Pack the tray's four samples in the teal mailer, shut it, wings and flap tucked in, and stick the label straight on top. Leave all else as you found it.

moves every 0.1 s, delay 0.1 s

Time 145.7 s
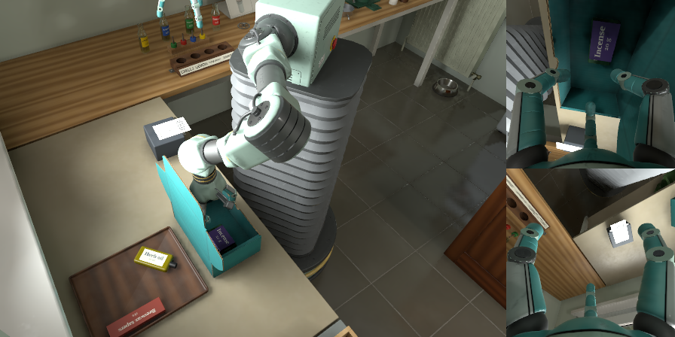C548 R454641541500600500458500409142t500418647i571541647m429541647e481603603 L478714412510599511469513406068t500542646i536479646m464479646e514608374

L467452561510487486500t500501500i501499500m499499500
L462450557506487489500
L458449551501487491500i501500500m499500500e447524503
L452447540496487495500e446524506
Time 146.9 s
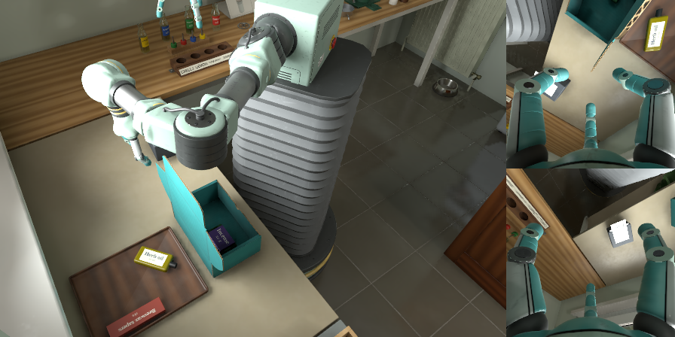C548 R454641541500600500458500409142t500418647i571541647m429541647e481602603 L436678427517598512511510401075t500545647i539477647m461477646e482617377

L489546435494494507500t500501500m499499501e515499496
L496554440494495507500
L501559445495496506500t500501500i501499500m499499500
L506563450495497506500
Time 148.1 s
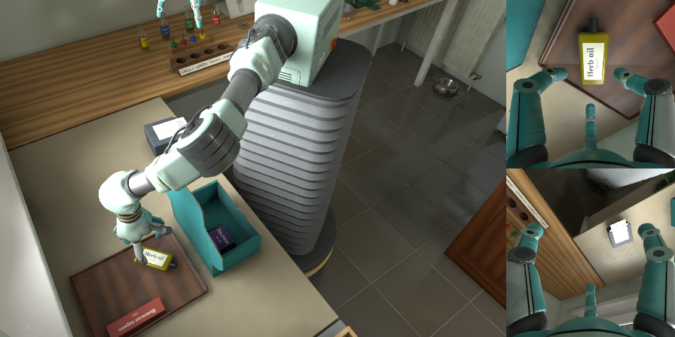C548 R454641541500600500458500409142t500418647i571541647m429541647e481603603 L433728385502600501522501402078t500547647i540476647m460476646e485621376

hold
L502503500
hold
hold
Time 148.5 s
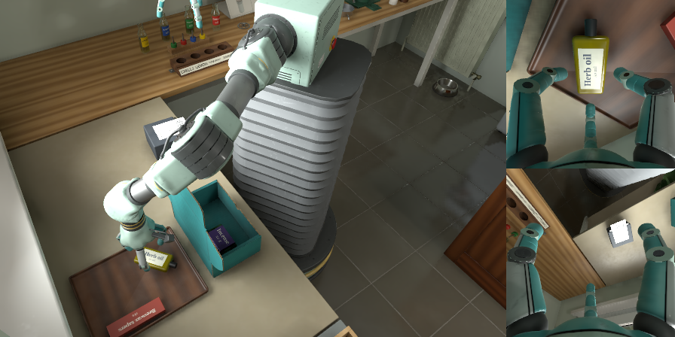C548 R454641541500600500458500409142t500418647i571541647m429541647e481603603 L433733384501600501522500402078t500547647i540476647m460476646e482623377

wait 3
L501498501
hold
hold
L501502502500501501500
L501506502
L501511502499501501500
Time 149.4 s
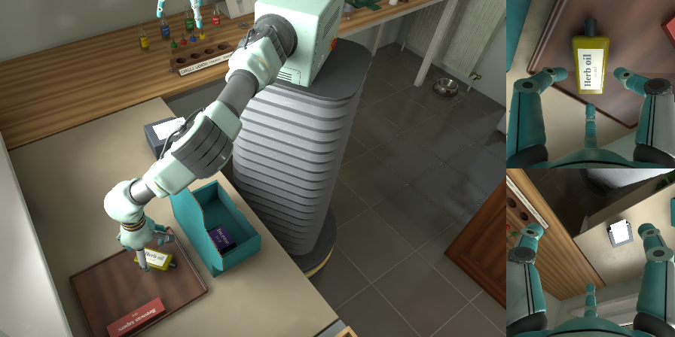C548 R454641541500600500458500409142t500418647i571541647m429541647e481603603 L433734384500600500522500402078t500547647i540476647m460476646e482623377

L501513501
L501512500
L501509500
hold
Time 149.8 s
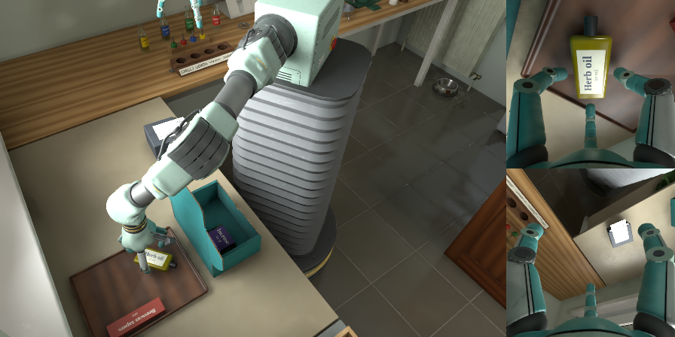C548 R454641541500600500458500409142t500418647i571541647m429541647e481603603 L433738384500600500521500402078t500547647i540476647m460476646e480625378

L501502501
hold
Lt500496500i496502500m503502500
Lt500488500i490506500m510506500
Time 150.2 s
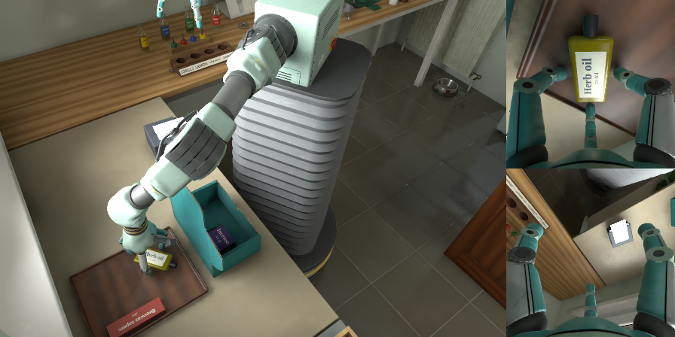C548 R454641541500600500458500409142t500418647i571541647m429541647e481603603 L433739384500600500521500402078t500547647i540476647m460476646e479626378

Lt500488500i490506500m510506500
Lt500488500i490506500m510506500
Lt500499500i499501500m501500500
Lt500495498i493505497m505503498
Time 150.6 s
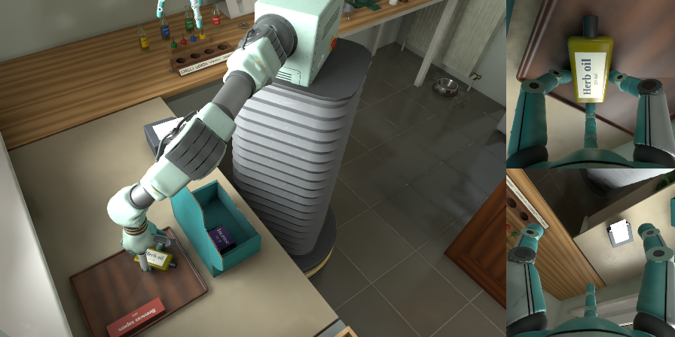C548 R454641541500600500458500409142t500418647i571541647m429541647e481603603 L433739384500600500521500402058t500537647i533481647m468481647e478626378

Lt500490496i487508495m511507496
Lt500487496i483511494m515509495
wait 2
L502486501
L501474504500501499500i485510495e513494495
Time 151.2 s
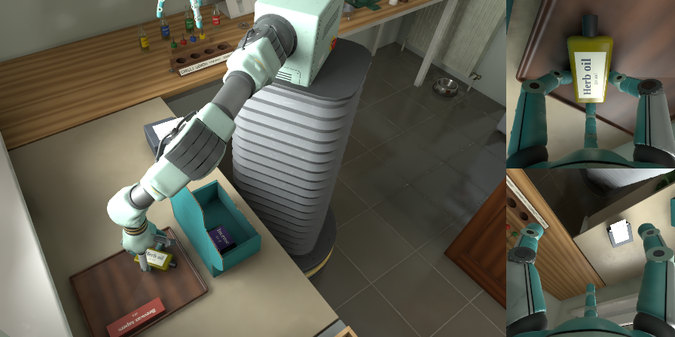C548 R454641541500600500458500409142t500418647i571541647m429541647e481603603 L433740384500600500521500402055t500536646i531481646m470483646e478626378

L497457511500503499500m513507496
L493445520501505498500
L488436529500508498500
L484432537500511497500
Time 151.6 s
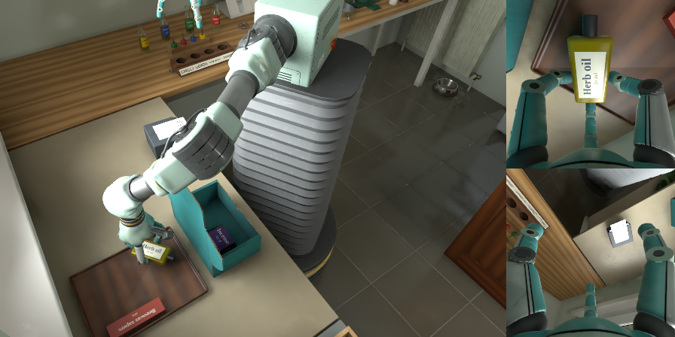C548 R454641541500600500458500409142t500418647i571541647m429541647e481603603 L432730386501600500519500402055t500536646i531481646m470483646e483623376

L483432545500513496500
L482434549501514496500
L484436553502515496500
L486438556502515496500i486511495
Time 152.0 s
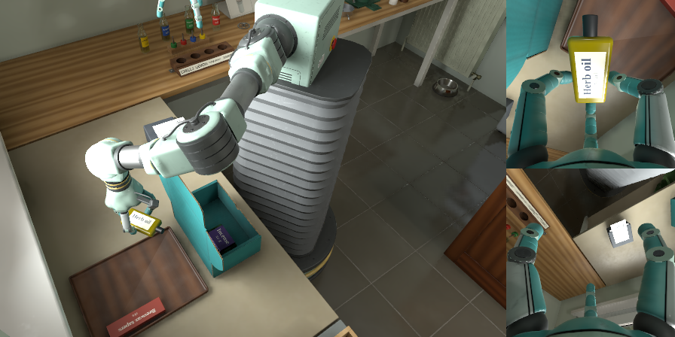C548 R454641541500600500458500409142t500418647i571541647m429541647e481603603 L427710399504600500507499400055t500536646i531481646m470483646e484620376

L491440559503516496500
L497442562503516495500
L507447565505515495500
L518452565506514495500
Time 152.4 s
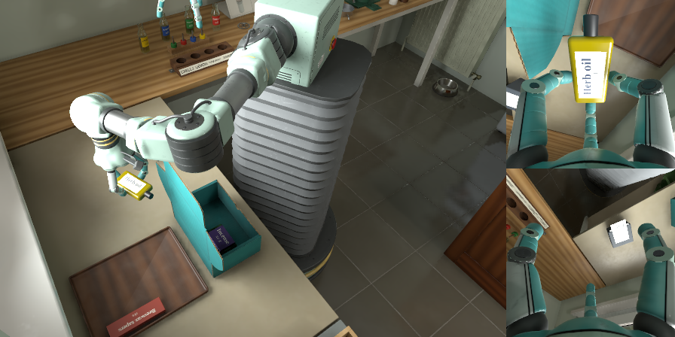C548 R454641541500600500458500409142t500418647i571541647m429541647e481603603 L423691416508600501490502401055t500536646i532482646m470483646e478621378

L533463563508513495500
L548474556509511495500
L562491544511509495500e512496494
L571506528512506495500e531492487
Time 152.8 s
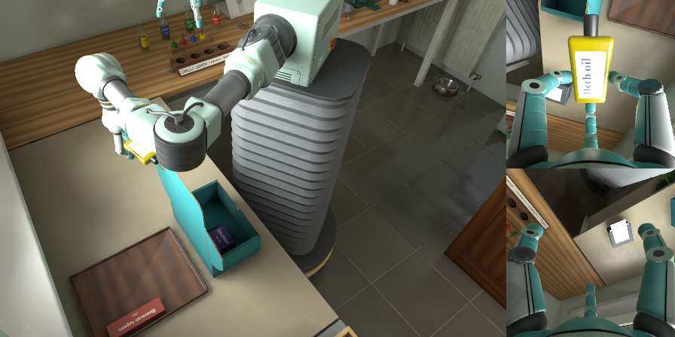C548 R454641541500600500458500409142t500418647i571541647m429541647e481603603 L430679436514599507476510404055t500536646i532482646m470483646e472623381

L574522508513504496500
L572533491513503496500
L567541476512502497500
L561544465509502499500
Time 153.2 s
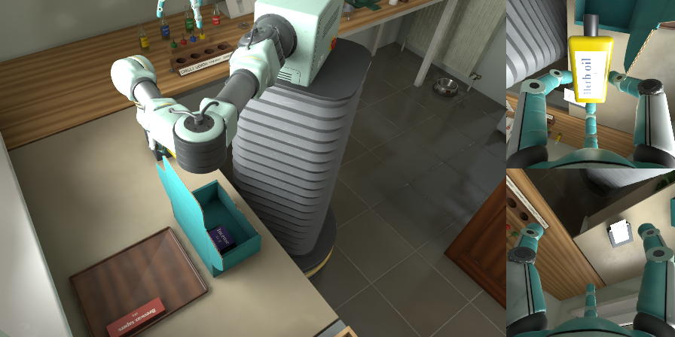C548 R454641541500600500458500409142t500418647i571541647m429541647e481603603 L452683442518597517470522407055t500536646i532482646m470483646e484620376

L554544456505502501500e567478493
L549543449500503504500e563481497
L543540444495505508500
L539537441489506511500
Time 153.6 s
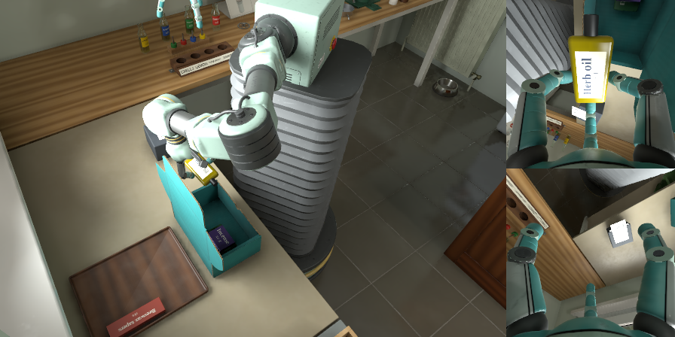C548 R454641541500600500458500409142t500418647i571541647m429541647e481603603 L469697430519595524468530410055t500536646i532482646m470483646e506612373

L533533443485506513500
L527530448483506513500
L520529460485505512500i486512495
L513528471488505509500
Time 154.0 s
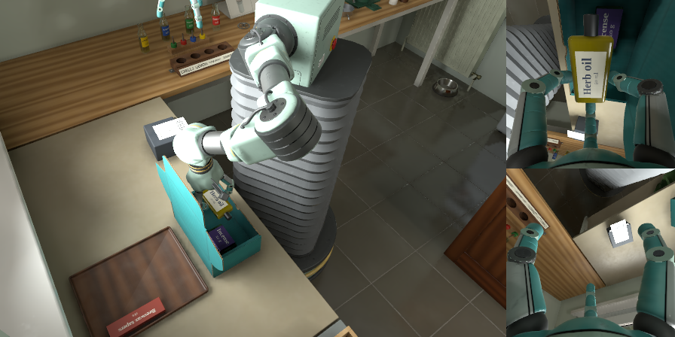C548 R454641541500600500458500409142t500418647i571541647m429541647e481603603 L479709412508599512460514410055t500536646i532482646m470483646e521607374

L507520483492503506500
L504511492
hold
hold
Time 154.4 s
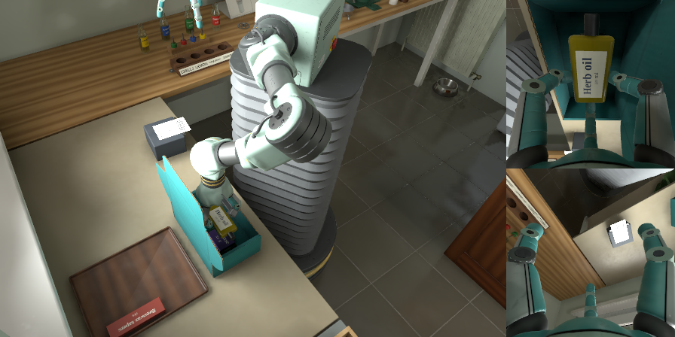C548 R454641541500600500458500409142t500418647i571541647m429541647e481603603 L482717404500600501455501410055t500536646i532482646m471483646e524609374

hold
hold
L500511500499499500500
L499524499499498500500
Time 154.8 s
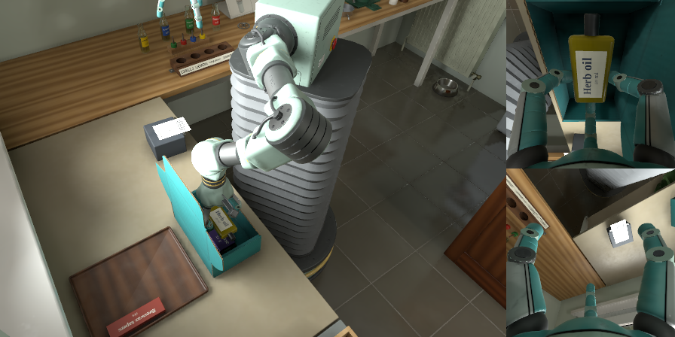C548 R454641541500600500458500409142t500418647i571541647m429541647e481603603 L482717404500600501455500410055t500536646i532482646m471483646e524610374

L499536499
L499539499499498500500
L500535500
L501528501t500490497i489508496m509506497
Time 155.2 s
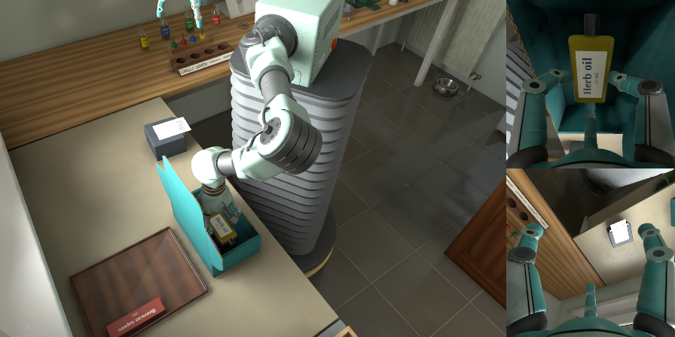C548 R454641541500600500458500409142t500418647i571541647m429541647e481603603 L481726403500600500457500410055t500536646i532482646m471483646e520617373

L501517501t500497499i496503499m503502499
Lt500501500i501500500m499500500
L501501501500500500500t500502500i502499500m498499500
L502499501t500503500i503499500m497498500
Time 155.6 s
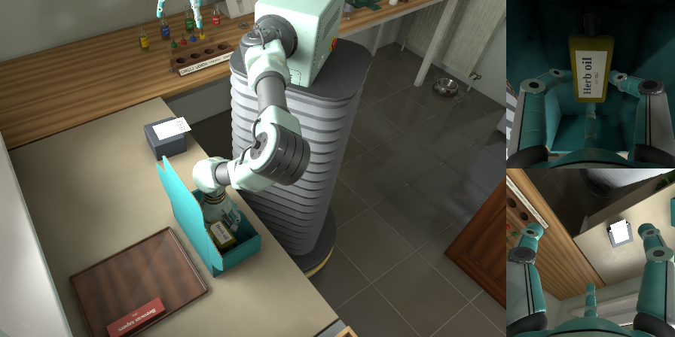C548 R454641541500600500458500409142t500418647i571541647m429541647e481603603 L481734403500600499458499409057t500537646i533482646m470482646e517623372

Lt500504500i503498500m496498500
Lt500505500i503497500m495497500
Lt500503500i502498500
hold
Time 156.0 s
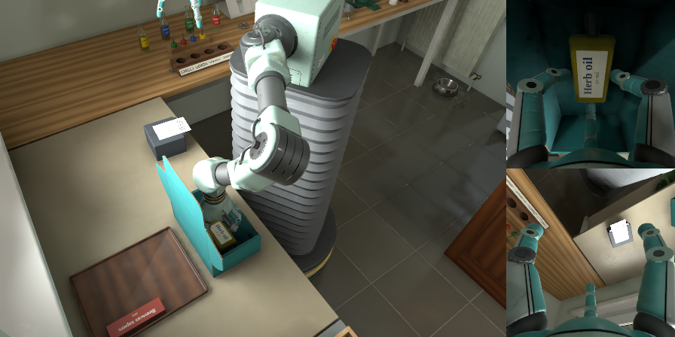C548 R454641541500600500458500409142t500418647i571541647m429541647e481603603 L481734403500600499458500409066t500542646i536480646m466480646e517623372

Lm498499500
Lm499499501
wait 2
L501486501
L500473503501499499500
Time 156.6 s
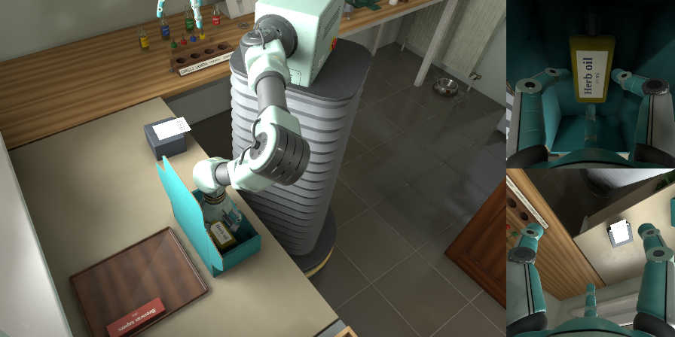C548 R454641541500600500458500409142t500418647i571541647m429541647e481603603 L481734403500600499458500409070t500543646i537479646m463478647e517623372

L498455510504498497500
L495443518507496494500i501499500m499500500e508467504
L489438532512493491500
L484438545516491488500
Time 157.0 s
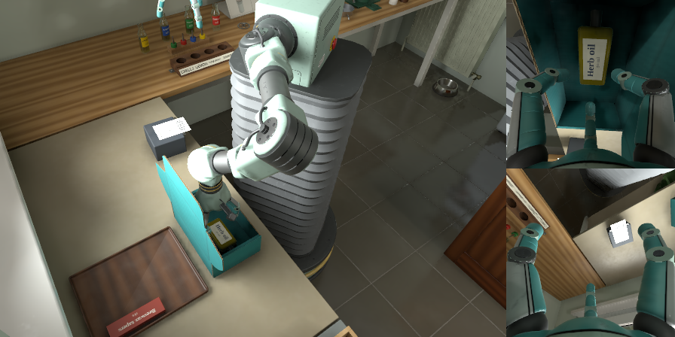C548 R454641541500600500458500409142t500418647i571541647m429541647e481603603 L480721406504600504460505408070t500543646i537479646m463478647e519615373

L477442556517489485500
L472447562516488484500t500501500
L466449563512487485500
L462449561507487488500m499499500e443523500
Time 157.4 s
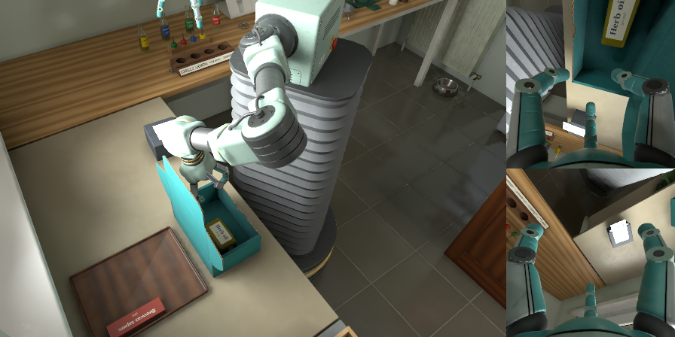C548 R454641541500600500458500409142t500418647i571541647m429541647e481603603 L473703423517596521473524407071t500543646i538478646m462478647e514611373

L455447554500487492500t500501500
L450445545494486495500
L443447525488484499500
L439453503485482501500t500501500i501499500m499500500
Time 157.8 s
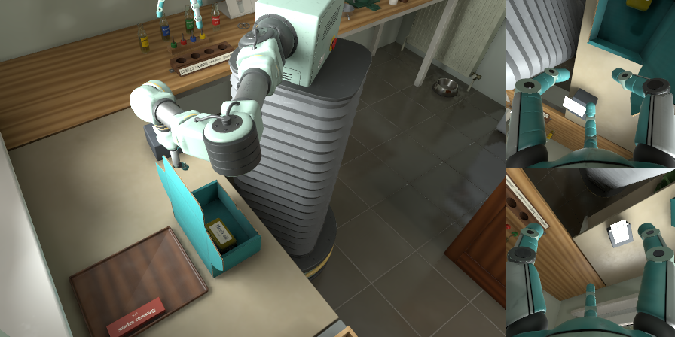C548 R454641541500600500458500409142t500418647i571541647m429541647e481603603 L460688438522595523489526404072t500544646i538478646m462478647e496617374

L441467475484481503500
L447481453486481504500
L458497435488481504500
L467508426490483505500t500501500i501500500m499499500e516493496
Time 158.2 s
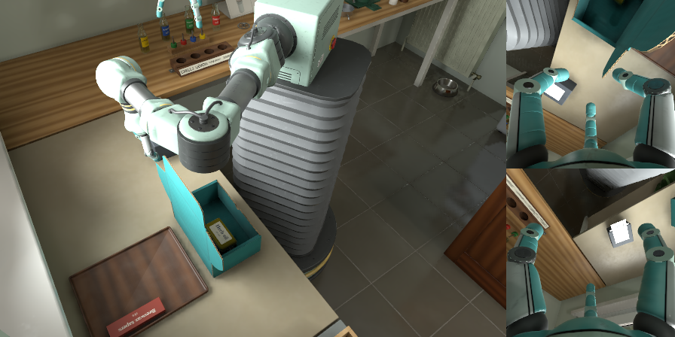C548 R454641541500600500458500409142t500418647i571541647m429541647e481603603 L441678431517598512507510401074t500545646i538477646m461478647e483619377

L476518421491484504500e519494495
L482525420492485505500e520497495
L487530420494486504500
L491534421495487504500t500501500i501499500
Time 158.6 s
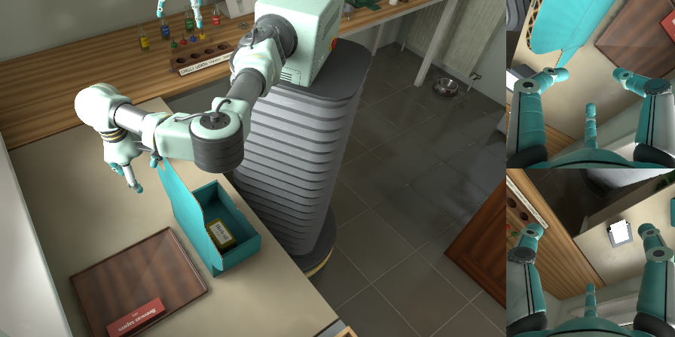C548 R454641541500600500458500409142t500418647i571541647m429541647e481602603 L433684407511599505524503403075t500546646i539478646m460477647e489617375

L495537422496488504500
L499539423496489504500i502499500m499499500
L502542424496489504500
L503544426497489504500e498515499
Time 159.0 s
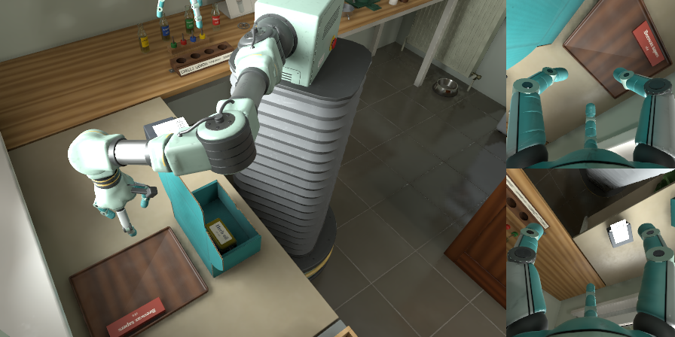C548 R454641541500600500458500409142t500418647i571541647m429541647e481603603 L430696383507600503537500407077t500546646i540477646m460477647e494617374

L504547428497489504500
L504549431498490504500
L506550436498491504500
L506550443498492503500
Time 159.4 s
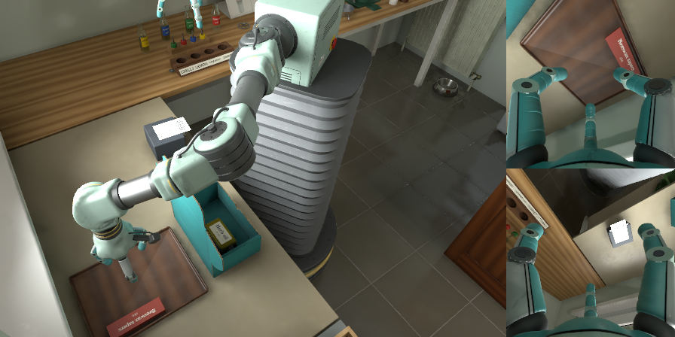C548 R454641541500600500458500409142t500418647i571541647m429541647e481603603 L431711361503600502547500412078t500546646i541477646m460476647e493621374

L506547454498494503500
L505543464498495502500
L503537475
L502530484
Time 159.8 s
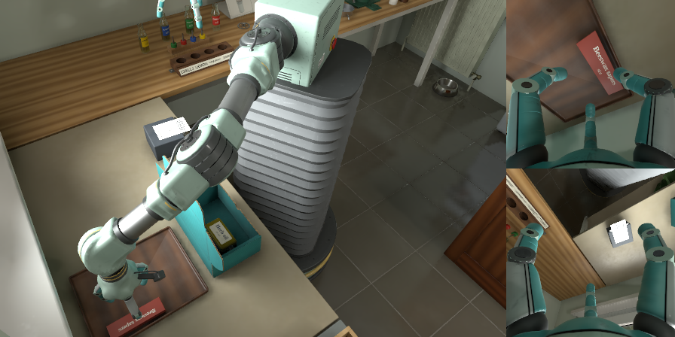C548 R454641541500600500458500409142t500418647i571541647m429541647e481603603 L432726347501600501553501415078t500546646i541477646m460476647e484628376

L501519491
L501509496499499501500
hold
L502498501
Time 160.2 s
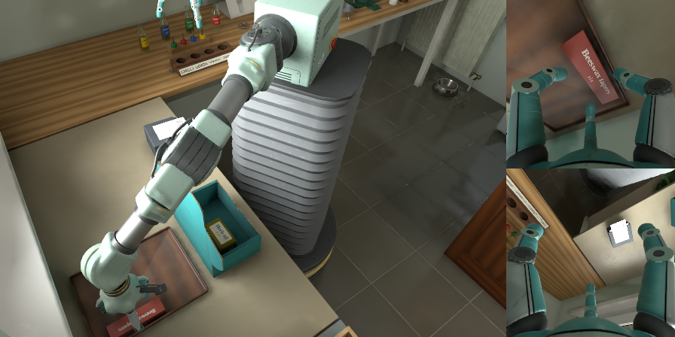C548 R454641541500600500458500409142t500418647i571541647m429541647e481603603 L432733343500600500554500416078t500546646i541477646m460476647e476632379

hold
hold
L502502503499501500500
L502506505
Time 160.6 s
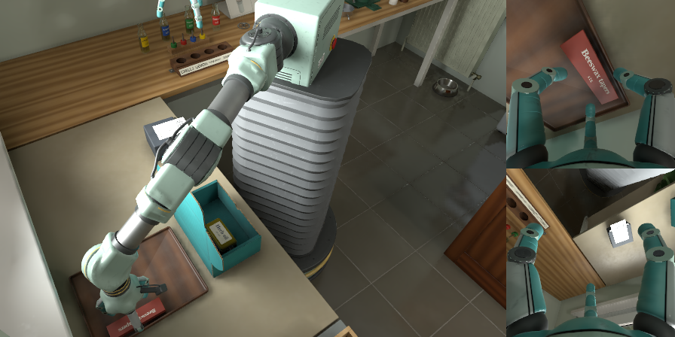C548 R454641541500600500458500409142t500418647i571541647m429541647e481603603 L432733343500600500555500416078t500546646i541477646m460476647e476632379

L501509505
L501508504500501500500
hold
L501502502
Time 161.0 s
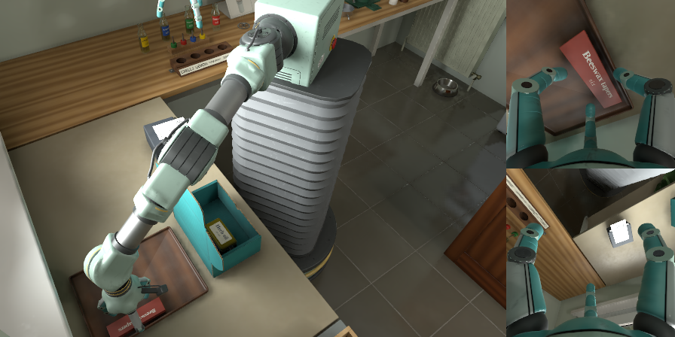C548 R454641541500600500458500409142t500418647i571541647m429541647e481603603 L432736344500600500554500416078t500546646i541477646m460476647e474632380

L500499504
L499498507
L497497510
L495497512
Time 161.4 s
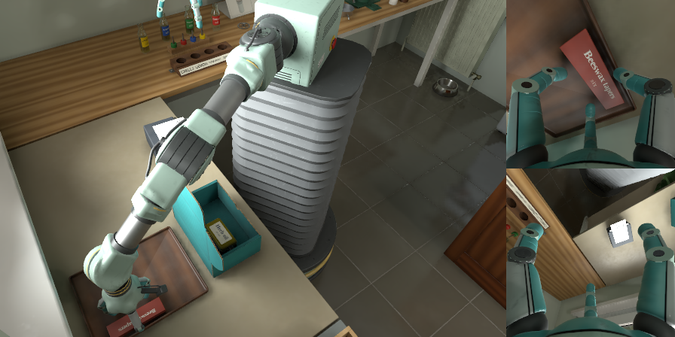C548 R454641541500600500458500409142t500418647i571541647m429541647e481603603 L431737345500600500553500415078t500546646i541477646m460476647e473633381

L493497515
L493497515
L495497512
L498498506
